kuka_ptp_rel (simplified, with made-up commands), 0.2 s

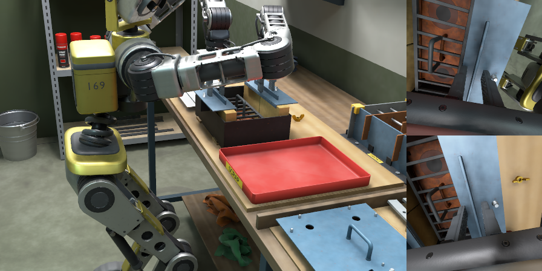R joints 104 26 -88 96 -76 97 -21, 428 -73 137, 0 0 -100, 100 4 0, 25. L joints 130 1 -102 107 -52 71 7, 270 -72 136, -1 -1 -100, -100 -3 1, 25. Torso joints 335. Base. Camera -150 -1295 601, 27 86 -43, 96 -29 2

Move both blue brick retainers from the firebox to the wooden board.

R: PTP_REL {A1 -0.05, A2 -0.02, A3 -0.01, A4 0.01, A5 -0.03, A6 -0.03, A7 0.00}
R: GRIP(0.5)
L: PTP_REL {A1 0.03, A2 0.03, A3 0.05, A4 -0.08, A5 0.06, A6 0.12, A7 -0.06}
L: GRIP(0.5)
